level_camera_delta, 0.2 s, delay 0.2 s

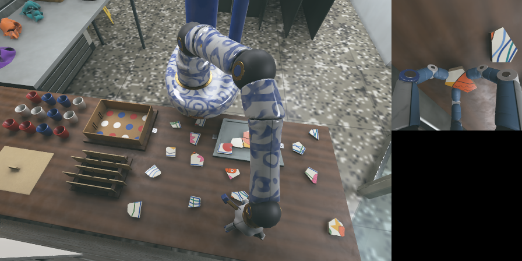R 157 733 76, -1 100 0, 94 1 34, 37, tips 0 -26 132, 24 14 132, -24 12 132. Base. Camera 753, 0 85 53, 100 0 0

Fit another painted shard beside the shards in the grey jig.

R523477569499552501485t500509495i486493492m514497493 B500500500
